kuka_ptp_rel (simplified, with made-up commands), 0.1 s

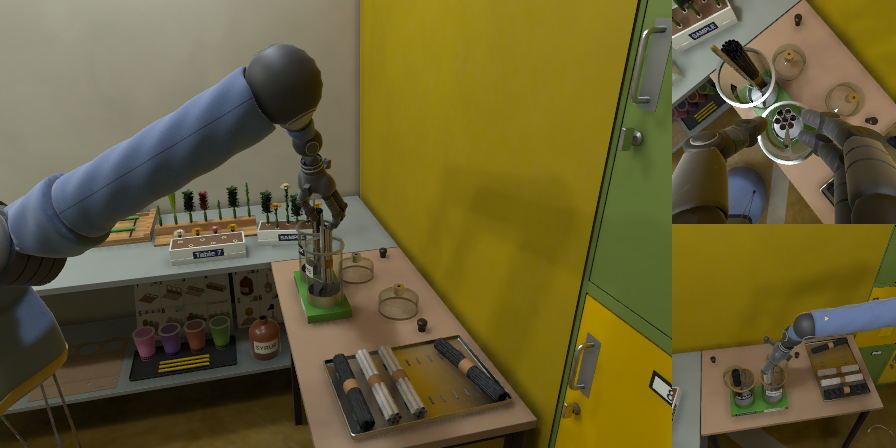R joints -27 124 23 110 -53 11 -129, 763 -522 1056, 35 2 -93, -10 -99 -6, 41, tips 0 -33 177, 15 32 178, -15 31 178. Torso joints 624. Base. Camera -431 -1077 1603, 84 36 -39, 39 -92 -2

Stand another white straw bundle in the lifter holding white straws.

PTP_REL {A1 0.05, A2 0.02, A3 0.02, A4 0.00, A5 -0.04, A6 0.05, A7 0.02}
GRIP(41.9)
